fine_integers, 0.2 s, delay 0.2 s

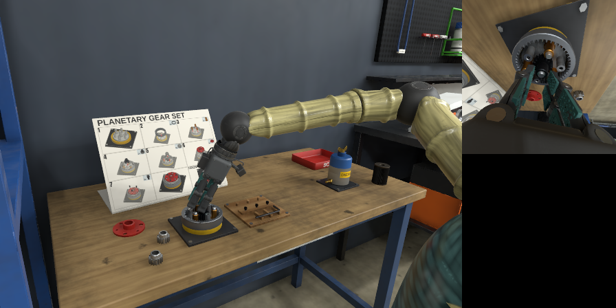R 748 -17 81, 23 36 -90, -84 54 0, 27. Base. Camera 66 376 473, 77 -56 -31, -58 -81 3
74835,-1690,8147,-13100,24017,2964,2726,0,0,0

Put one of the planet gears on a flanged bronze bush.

74857,-1704,9006,-12990,24069,2943,3453,13,0,1
